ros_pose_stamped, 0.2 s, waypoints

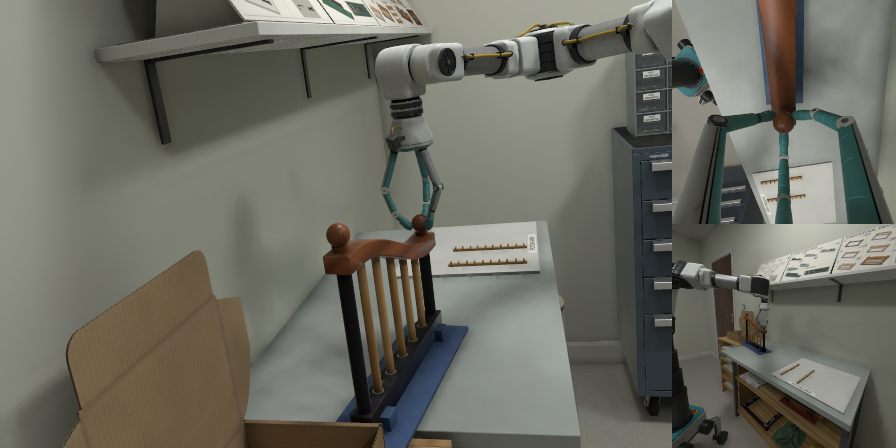R 462 -470 238, 0 1 -100, 35 -94 -1, 28, tips 0 -21 199, 18 10 199, -17 10 200. Base. Camera 824 637 560, -17 -95 -25, -97 21 -14
pose: {position: {x: 0.4621, y: -0.4704, z: 0.2379}, orientation: {x: -0.984, y: -0.179, z: 0.001, w: 0.003}}
gripper: {position: 0.0277}
thumb: {thumb_x: 0.0000, thumb_y: -0.0208, thumb_z: 0.1993}
index: {index_x: 0.0177, index_y: 0.0105, index_z: 0.1992}
middle: {middle_x: -0.0169, middle_y: 0.0095, middle_z: 0.1995}
base: {forward: 0.0000, left: 0.0000, turn_left: 0.000}

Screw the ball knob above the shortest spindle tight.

pose: {position: {x: 0.4629, y: -0.4705, z: 0.2403}, orientation: {x: -0.990, y: 0.143, z: 0.001, w: 0.004}}
gripper: {position: 0.0132}
thumb: {thumb_x: 0.0000, thumb_y: -0.0108, thumb_z: 0.1965}
index: {index_x: 0.0059, index_y: 0.0044, index_z: 0.1953}
middle: {middle_x: -0.0067, middle_y: 0.0008, middle_z: 0.1955}
base: {forward: 0.0000, left: 0.0002, turn_left: 0.000}
